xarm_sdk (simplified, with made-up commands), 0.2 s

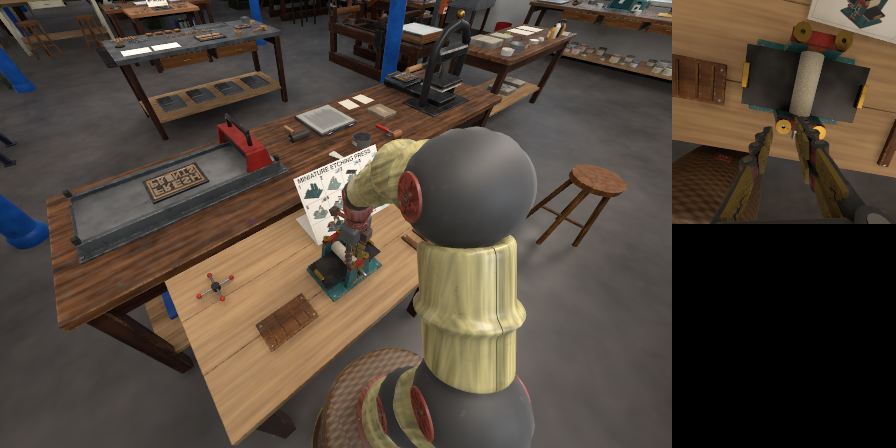R 444 -131 186, 0 0 -100, 40 -92 0, 33. Base. Head -29 48. Camera 45 152 898, 58 -32 -75, -48 -88 0
arm.set_servo_cartesian([444.0, -131.0, 185.6, 180.0, -0.1, 23.6])
arm.set_gripper_position(212)
base.move(0.0, 0.0, 0.0)
head.move(-28.7, 48.3)

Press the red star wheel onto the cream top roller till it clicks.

arm.set_servo_cartesian([443.2, -131.2, 186.6, 179.9, -0.2, 23.6])
base.move(0.2, 0.1, 0.0)
